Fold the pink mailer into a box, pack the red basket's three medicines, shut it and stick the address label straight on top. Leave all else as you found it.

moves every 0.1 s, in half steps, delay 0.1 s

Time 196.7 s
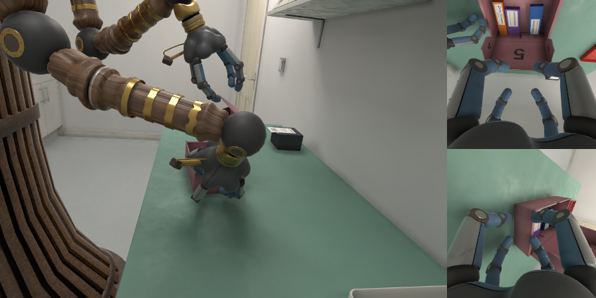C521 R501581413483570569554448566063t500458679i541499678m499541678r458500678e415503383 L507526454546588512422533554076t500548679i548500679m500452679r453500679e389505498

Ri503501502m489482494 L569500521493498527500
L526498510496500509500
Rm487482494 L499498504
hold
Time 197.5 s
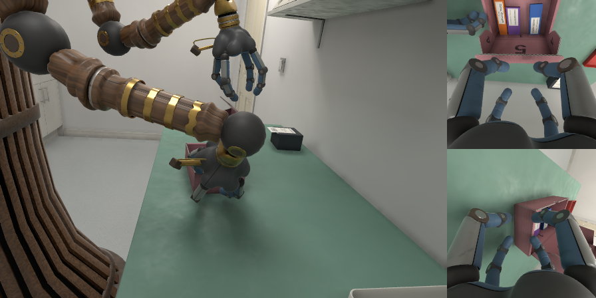C521 R501582414483570569554448566064t500458679i542501679m500542679r458500678e415503383 L518526457531595507418522552076t500548679i548500679m500452679r453500679e409499493

Ri502499500
Rm487481492
L499498502
hold
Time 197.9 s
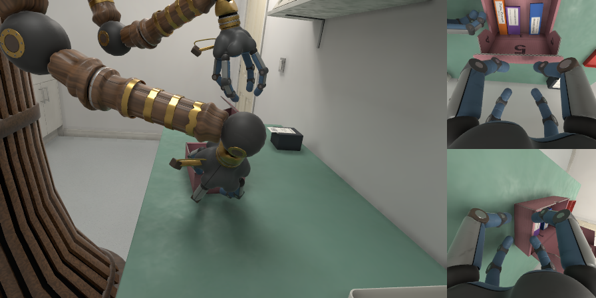C521 R501582413483570569554448566064t500458679i542500679m500541679r458500678e415503383 L518526457531595508418522552076t500548679i548500679m500452679r453500679e410499493

hold
Rm487482493 L509506499499500502500
L514514497499502504500
L501518496500502506500
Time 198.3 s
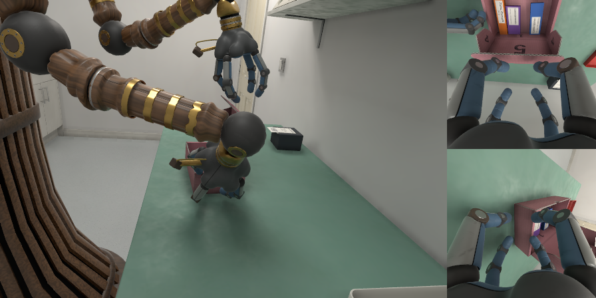C521 R501582413483570569554448566063t500458679i542500678m500541679r458500678e415503383 L520527456530595507418522552076t500548679i548500679m500452679r453500679e411498493

L483520495499502508500
Rm487483493 L462524493
L445526491
L441532487
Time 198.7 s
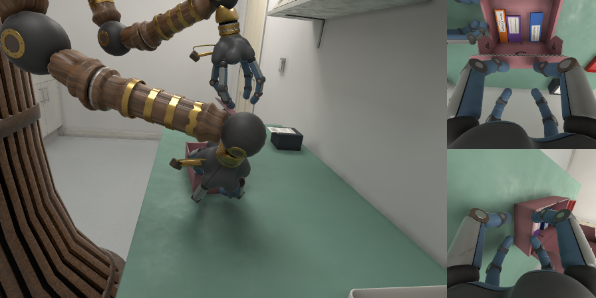C521 R501582414483570569554448566064t500458679i542500679m500541678r458500678e415503383 L515532455526596506417518553075t500547679i548500679m500452679r453500679e409499493

Rm487483494 L441540485
L449548488499500502500
L458554492499500504500
Ri501500502 L466554493498500506500
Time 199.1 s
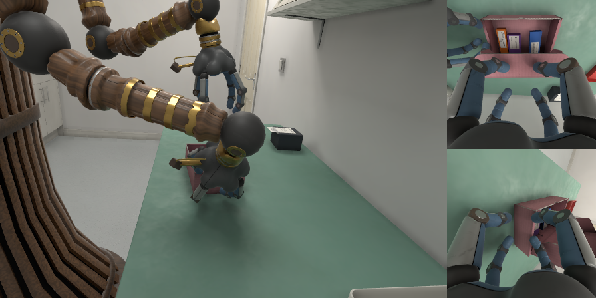C521 R501582414483570569554448566064t500458679i542500679m500542679r458500678e415503383 L503542452525597506417518553075t500547679i547499678m500452679r453500679e399503495

L474554494498500506500
L477556497498500506500i501501501
Ri501499501m487481493 L482556497500500506500i501501501
L486554499500498506500i501500501
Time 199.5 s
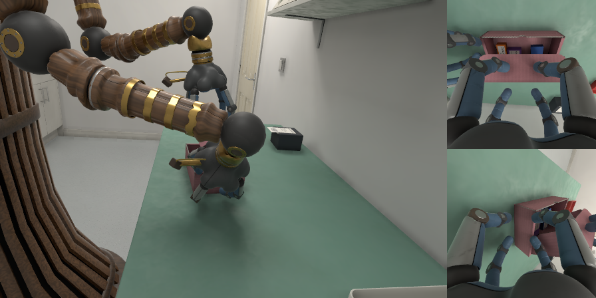C521 R501582414482570569554448567065t500458679i542501680m500543679r458500678e415503383 L496554450520598504417515553075t500547679i548501678m500452679r453500679e393504497

L489548500i500499501
Ri501498500 L493540502501500496500i499497501
L493530502501500492500
Ri500500499m487481493 L496514500500500494500i498496500
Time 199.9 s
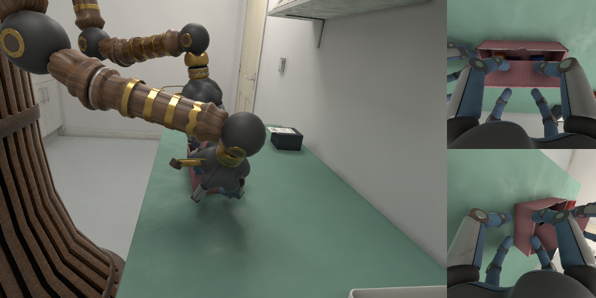C521 R501582414483570569554448566064t500458679i542500680m500542679r458500678e415503383 L494563450519598505416514553076t500548679i550502680m500452679r452499679e391505498

hold
Ri499501499m487481493 Li497495499r501502500
hold
L501502503i496495499r501502501
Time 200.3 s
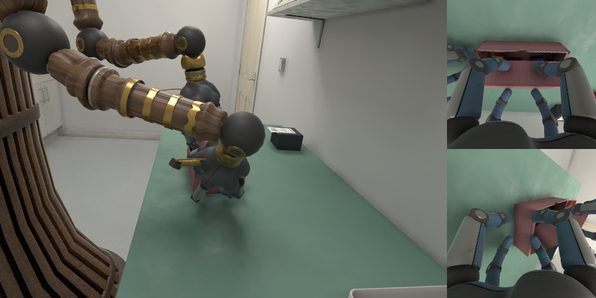C521 R501582414483570569554448566064t500458679i542500679m500542679r458500678e415503383 L493564450521598505417515553076t500548679i549502680m499452679r452499679e389505498

L499506504501500496500
L496510505501502492500t500499499i496494498m501500499
L494510504502502490500i495495498
L493510506502502490500i495495498r501503500
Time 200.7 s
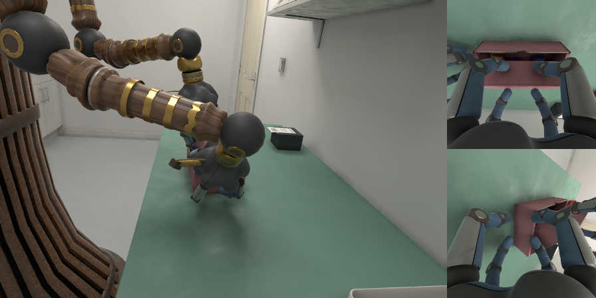C521 R501582414483570569554448566064t500458679i542500679m500542679r458500678e415503383 L493565450525597506418518555076t500548679i550500679m499452679r452499679e387506499

L493512506t500499500i494496499m502501500
L494512504500500496500m502502500
L495512502500498496500m501503500r500504500
L495512502500498496500i494498498
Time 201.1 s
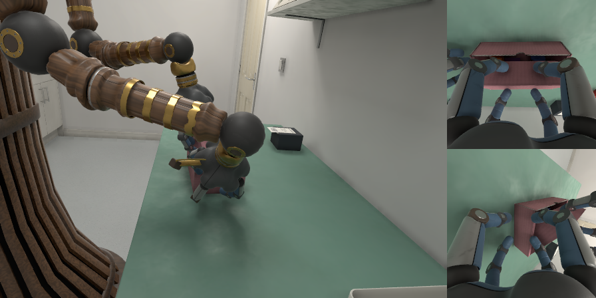C521 R501582414483570569554448566064t500458679i542500679m500542679r458500678e415503383 L491568450530595506420522556077t500547679i549498679m500451679r453498679e383507501

L495510502i494498498r500505500
L495510502499500504500i494499498m501504499
L495510502499500508500i494499498
L495510502498498510500r500505500
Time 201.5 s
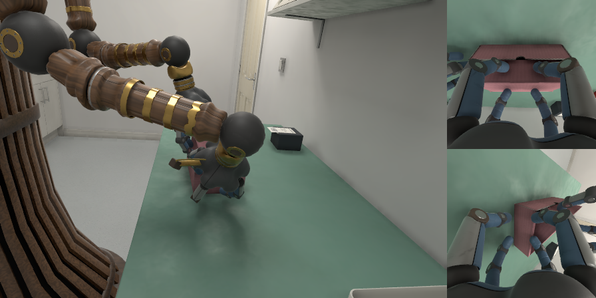C521 R501582414483570569554448566064t500458679i542500679m500542679r458500678e415503383 L490570450530595506420522556077t500547679i548499679m500451679r452499679e381507501

L495510502497498512500r501505500
Rm486481493 L497510503497498512500m502505499
L497510501497498512500r501505500
L495512502497500514500t500500501
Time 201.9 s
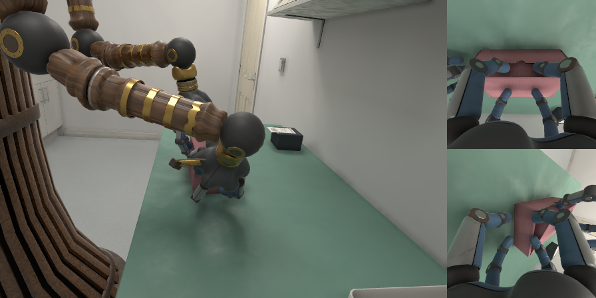C521 R501582414483570569554448566064t500458679i542500679m500542679r458500678e415503383 L489572449523597505418517555075t500547679i546500678m500453679r452500679e384507500

L496510500496500516500m501503500r502504500
L497508501494498519500t500501500i498499500m500501500
L497510501496498522500i499500500m499499500r502502499
L500510500497500518500i502501501m499497501r502501500
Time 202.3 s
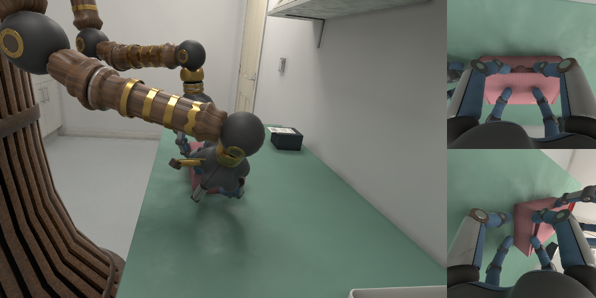C521 R501582414483570569554448566064t500458679i542500679m500542679r458500678e414503383 L488574450511599502417508555072t500548679i543498678m501456678r452503679e389506499

L500512500497500514500i504502501r501499500
Rm486481494 L497510501496500509500r501499500
L497510501498500506500m500498500r501498499
L497508501499500504500m500498500r501498499
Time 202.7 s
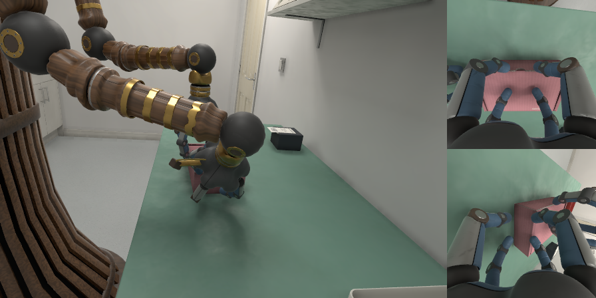C521 R501582414483570569554448566064t500458679i542500679m500542679r458500678e414503383 L488576449502600500416501555075t500548679i546500679m500454679r453503679e394504497

Lr501497500
hold
Lr501497501
R494512500t500503500i498500500m493489497r502500500 L498506499t500497500i498500500m500500501r502497501
R494500500t500509500i492500500m498496499r507500500 L498502499t500496500i497500500m500503501r504498501
R494486500494502504500t500512500i489500500m499498499r511500500 L498498499t500493498i489500497m500510498r510498498
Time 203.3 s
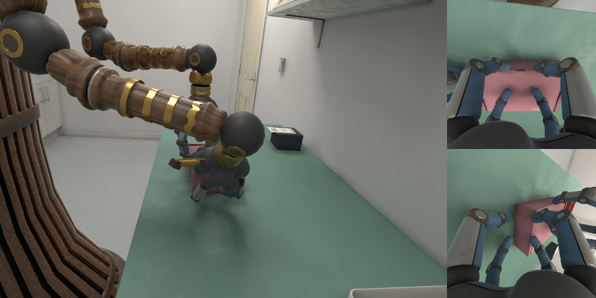C521 R501582414483570569554448566064t500459679i541500679m500542679r458500678e414503383 L488576450501600500416501554075t500547679i547500679m500453678r453502678e394504497

R495466496494506504500t500512500i489500500m501499499r511500500 L497488501t500483494i475500491m500525491r525498491
R495450491493510502500t500512500i488500500r512500500 L495474502t500477490i468500485m500533485r532499485
R497444492476508495500t500512500i488500500r512500500 L493454502499496497500t500505502i508500503m500494503r493500503
R503442497460502493500t500506500i488500500r512500500 L490444503496490494500i519500508
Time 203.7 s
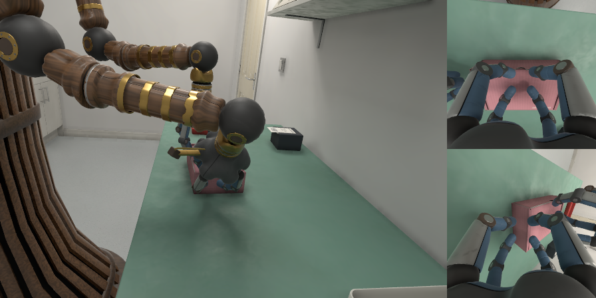C521 R501575412485573567558452566048t500473679i529500679m500540678r470500679e410505384 L488574449500600500416500555036t500530673i525500671m500474671r474500671e394504497

R512440503454500492500t500505500i494500500r505500500 L494454510490480487500
R522440504452500490500i495500500r505500500 L499468519484468481500
R530442505452498490500t500509496i489500494m500488496r511500494 L507474526483464478500
R536442508452500492500t500501500i498500500m500499501r503500500 L512476535484464476500r499500500
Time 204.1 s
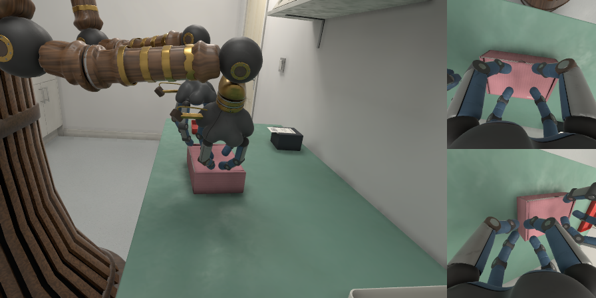C521 R504563410492592539556472578040t500481679i519500679m500541678r480500679e405506387 L487563451510599494409512540066t500544679i543500679m500458679r457500679e387506501

R541442510450500491500m500495501 L517478543484464476500m500499500
R544444509454500490500m500493502 L520478553484464476500
R526464506472500495500m500489501r498500501 L525480562484462476500
R507488503i501500500m500488500 L529482568484464476500
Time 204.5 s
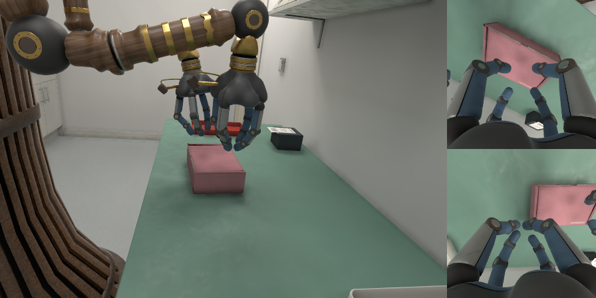C521 R513551411499600504555497583033t500482679i517500679m500535679r483500679e413504391 L492558460530594487406532511068t500544679i543500679m500457679r456500679e374508506

Rm500487500 L534484576484464476500
Rm500490499 L540486583484464476500
L544488589484466476500
R497500501 L546488589485468477500
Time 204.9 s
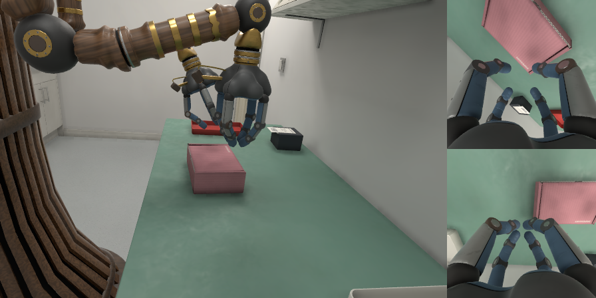C521 R514549411499600500555500583019t500482679i517500679m500521680r482500679e415503391 L501554477550586487414547480068t500544679i543500679m500456679r456500679e365508510

L548492590487468478500
L549494588488470480500
L549496588488472482500
L551496589490474483500
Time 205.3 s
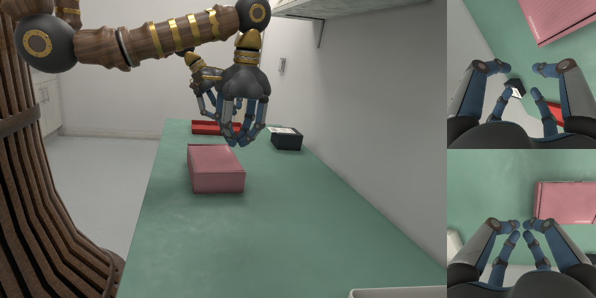C521 R514549411499600500555500583016t500482679i518500679m500518679r482500679e415503391 L513552497565575492430556455068t500544679i543500679m500456679r456500679e363508510

L551496589490476483500
L551498589490476483500
L551498589491476484500
L551500587491478486500
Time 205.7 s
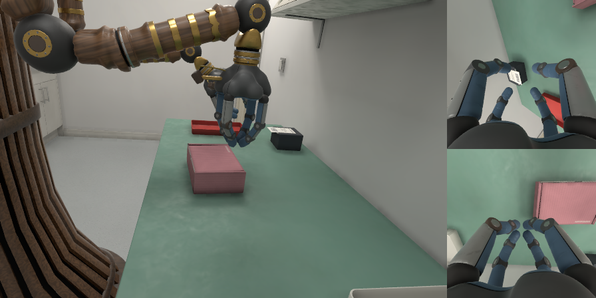C521 R514549411499600500555500583016t500482679i518500679m500518679r482500679e415503391 L525551517575566499448558438068t500544679i543500679m500456679r456500679e368508510

L552500585491478486500
L549500582492480488500
L528498548497488492500
L507498514
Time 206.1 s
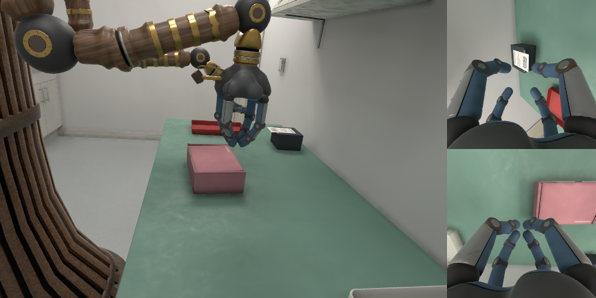C521 R514549411499600500555500583016t500482679i518500679m500518679r482500679e415503391 L537551537581558508465558426068t500544679i543500679m500456679r456500679e377508511

hold
hold
hold
hold
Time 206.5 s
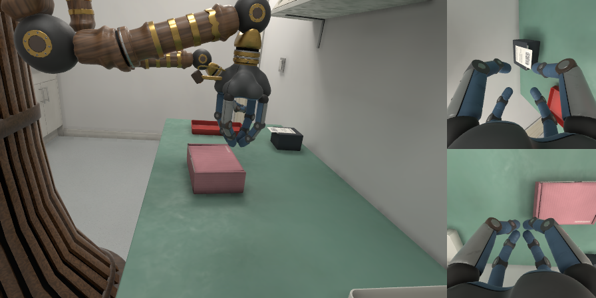C521 R514549411499600500555500583016t500482679i518500679m500518679r482500679e415503391 L538551539581557509468558425068t500544679i543500679m500456679r456500679e378508511

L499498497
hold
L497498497
hold
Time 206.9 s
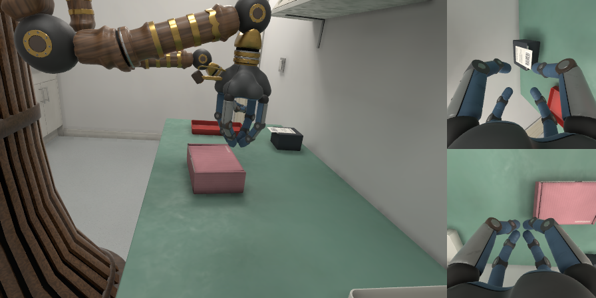C521 R515549411499600500555500583016t500482679i518500679m500518679r482500679e415503391 L538551539581557509467558425068t500544679i543500679m500456679r456500679e378508511

hold
hold
L531530504t500495500i495500500m500506500r505500500
L563562510
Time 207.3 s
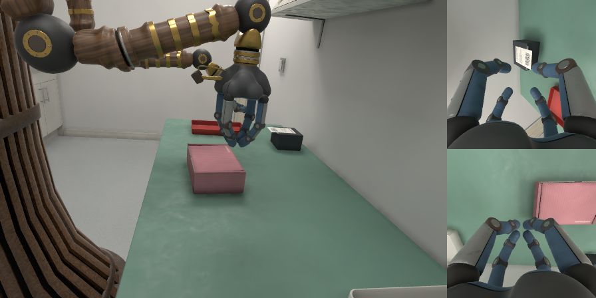C521 R514549411499600500555500583016t500482679i518500679m500518679r482500679e415503391 L539551539581557509468558426068t500544679i543500679m500456679r456500679e378508511

L569572510i494500500r505500500
L560570507t500495500i494500500m500506500r506500500
L547566506i494500500m500506500r505500500
L537560504t500495500i494500500m500506500r506500500
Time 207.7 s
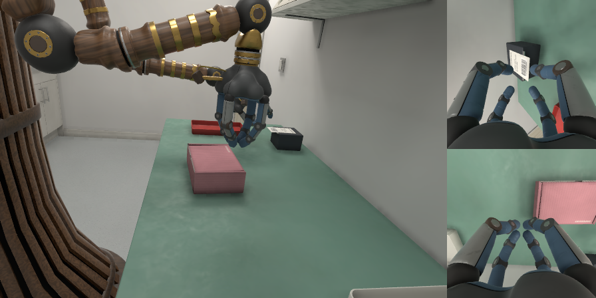C521 R515549411499600500555500583016t500482679i518500679m500518679r482500679e415503391 L554568541582557509467558426054t500537679i537500679m500463679r463500679e394505512

L527544502t500495500i494500500m500506500r506500500e560480500
L521528502t500495500i494500500m500506500r506500500e549482500
L520516499t500495501i494500500m500506500r506500500e542484504
L516506502t500495500i494500499m500506499r506500499e535488505
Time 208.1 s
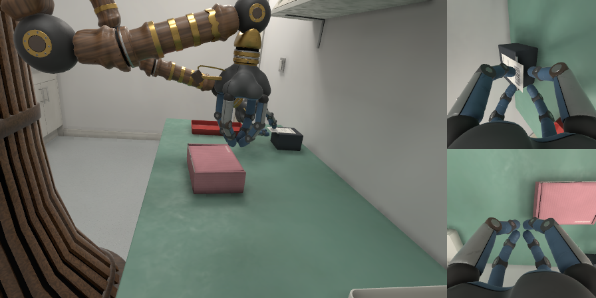C521 R514549411500600500555500583016t500482679i518500679m500518679r482500679e415503391 L560577541582557509468558426041t500531679i530500679m500470679r469500679e406501512

L508500501t500495500i494500500m500506500r506500500e523492503
L500500500t500494500i494500500m500506500r506500500e513494501
Lt500495500i495500500m500505500r505500500e510496502
Lt500495500i494500500m500506500r506500500
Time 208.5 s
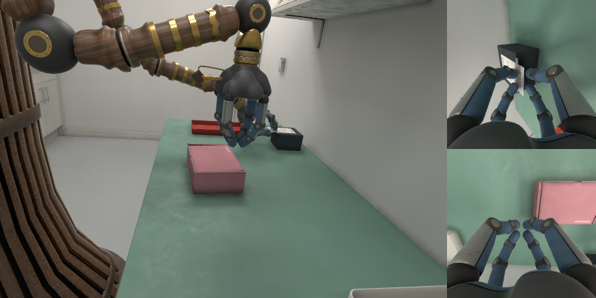C521 R514549411499600500555500583016t500482679i518500679m500518679r482500679e415503391 L562578542581557509467558426028t500525679i523500679m500477679r476500679e409500513

Lt500494500i494500500m500506500r506500500
Lt500495500i494500500m500506500r506500500
Lt500495499i499500499m500501499r506500499
Lt500494500r506500500
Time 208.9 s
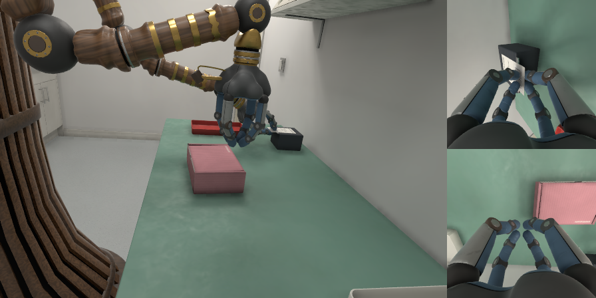C521 R514549411499600500555500583016t500482679i518500679m500518679r482500679e415503391 L562578542582557509468558426018t500519679i518500680m500482680r482500680e409500513

Lr501500500
Lt500494499r500500499
Lt500493499
Lt500496498i497501499m499504498r505500498
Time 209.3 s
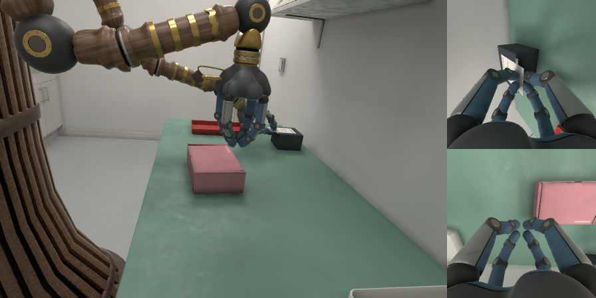C521 R514549411499600500555500583016t500482679i518500679m500518679r482500679e415503391 L562578541581557509467558426015t500515680i519499679m501480679r485500679e409500513

Lt500493496i492501496m499509495r510500496
Lm499510495
Lt500493496i491501495m499510495r509500495
L499496502t500493496i491502495m499510495r510500495
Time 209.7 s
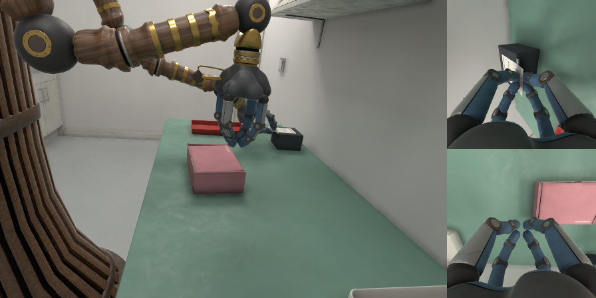C521 R514549411499600500555500583016t500482679i518500679m500518679r482500679e415503391 L562577541582557509468558426010t500513679i517498678m502483678r488500678e409500513

L499486502t500493496i490502495m498510495r511500494
L499474502t500492496m498510495r511500494
L502464501t500493496i491501495m498509495r511501494
L504454501t500492496i491501495m499509495r512501493
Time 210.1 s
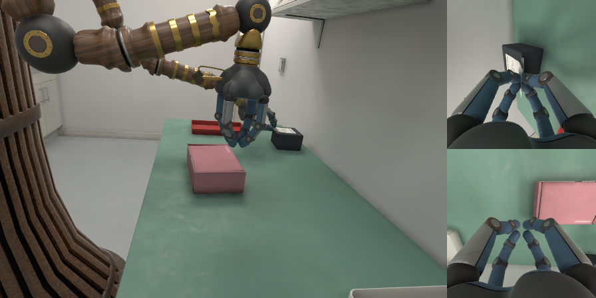C521 R515549411499600500555500583016t500482679i518500679m500518679r482500679e415503391 L563574542581557509467558426003t500510678i513499676m501487676r489499677e409500512

L506446502t500494496i494501496m499507496r510501494
L506440500
L507434498
L497438492
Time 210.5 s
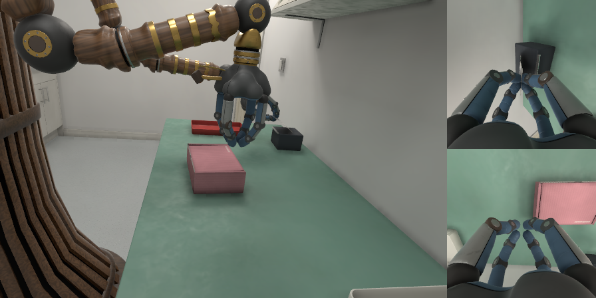C521 R514549411499600500555500583016t500482679i518500679m500518679r482500679e415503391 L564562542581557509467558426003t500510677i512500675m501487676r490499677e407501512

L470450477
L444466463t500493496i492500496m499508496r511501494
L426476447t500492495i490500495m499510494r513501492
L420484440499498497500t500491494i489500493m499512493r515501491
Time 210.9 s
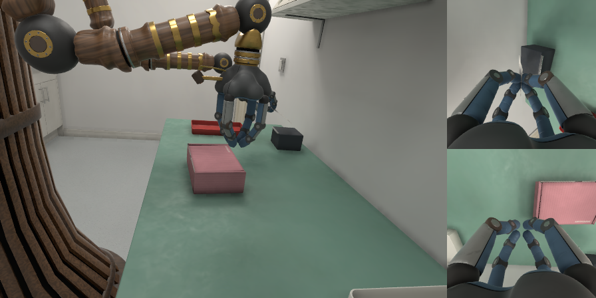C521 R515549411499600500555500583016t500482679i518500679m500518679r482500679e415503391 L556552536581558509467558425003t500510677i512500675m501488676r490499677e398504510

L424494436
R500504504 L430500431501498498500
R502518516 L434502428501498498500t500491495i490500494
R503528525 L435502425501498498500
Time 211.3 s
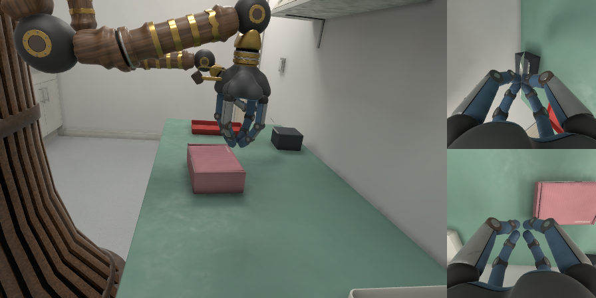C521 R515550412499600500555500583016t500482679i518500679m500518679r482500679e415503391 L540550521582557511469558425002t500510677i512500675m501488676r490499677e380507509

R504532527 L436500423501496498500
R504532527 L439500422
R502532529501498498500 L439500420501498498500
R499526523 L440500418501498498500
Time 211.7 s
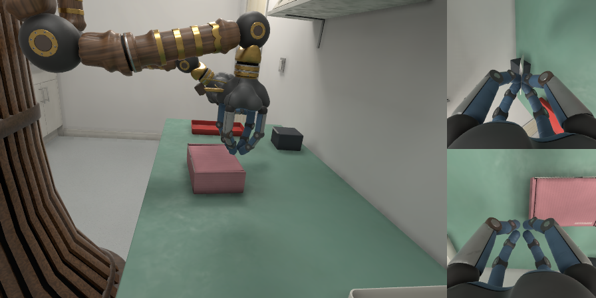C521 R516558418499600500555501584016t500482679i518500679m500518679r482500679e416503392 L526550504582556513472559424002t500510677i512500675m501488676r490499677e366508510

R499512513 L443500415499498497500
L445500416
L447500417501498498500t500492495i491500495m500509494r513501492
L449498417501496498500t500494496i494500496m500507496r510501494
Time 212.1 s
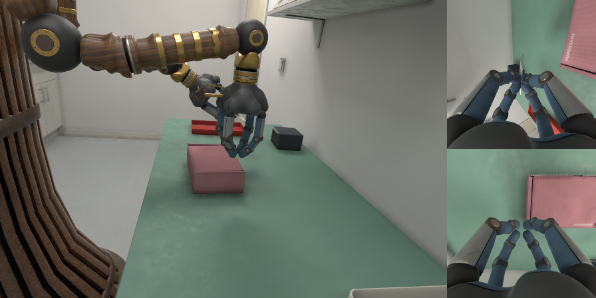C521 R516561421500600500554500584016t500482679i518500679m500518679r482500679e416503393 L514550485583555514474559424002t500510677i512500675m501488676r490499677e358508511

L448502419t500494497i494500497m500506497r509501495
L450506420500498500500
L453514419501498498500
L455524418501498498500
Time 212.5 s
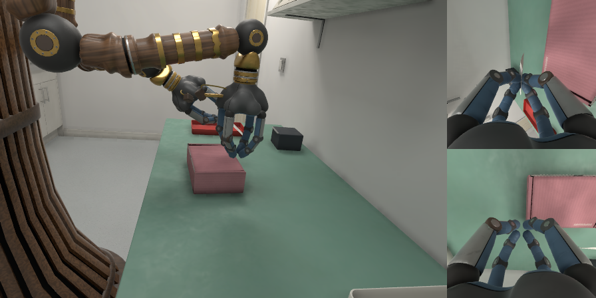C521 R516561420500600500554500584016t500482679i518500679m500518679r482500679e416503393 L503551467583554516476560423003t500510678i512499676m501488676r490499677e356507511

L456532416500496500500
L463528430
L482514465500500500500
hold
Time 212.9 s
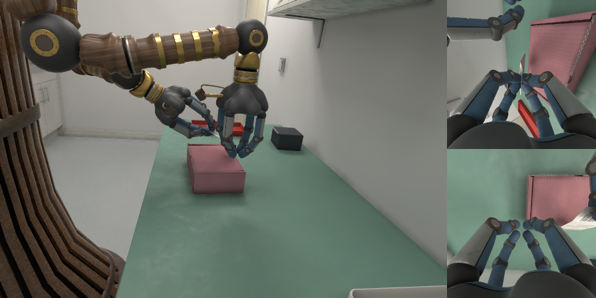C521 R516561420500600500554500584016t500482679i518500679m500518679r482500679e416503393 L495558450583553518478560423003t500510678i512499676m501488676r490499677e360508508

hold
L497498503
hold
hold
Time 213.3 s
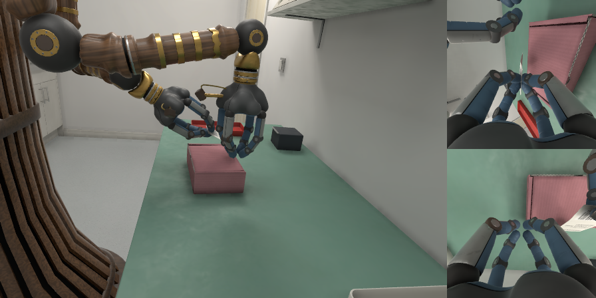C521 R516561421500600500554500584016t500482679i518500679m500518679r482500679e416503393 L495558451583553518478560423003t500510678i512499676m501488676r490499677e360508508

hold
L497498501
hold
hold
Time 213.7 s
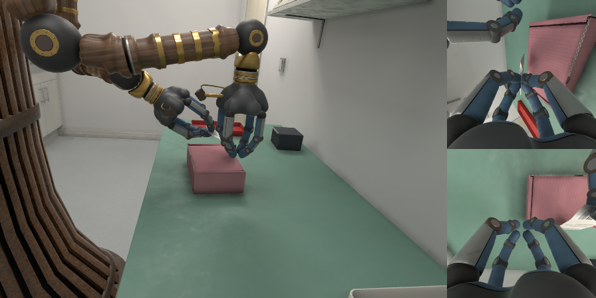C521 R516561420500600500554500584016t500482679i518500679m500518679r482500679e416503393 L495558450583553518478560423003t500510678i512499676m501488676r490499677e360508508

R497508540 L503518499500494500500
R496516580 L506536496501490498500
R493520588 L501538496500492496500
R492520579 L492538499500498494500
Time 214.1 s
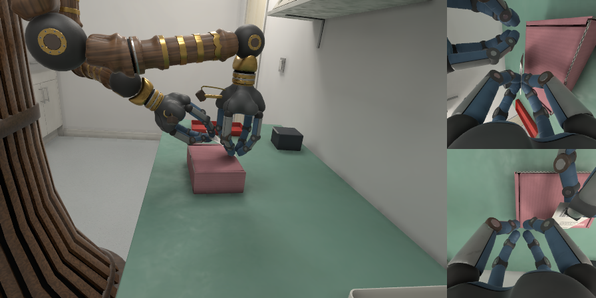C521 R516563429500600500554500584016t500482679i518500679m500518679r482500679e418502395 L495562450582553521481561423003t500510678i512499676m501488676r490499677e363508507

R488518573 L482534497501500492500
R485516565 L475530497503500488500
R487516555 L477526497503500486500
R490520546 L484522498503500486500
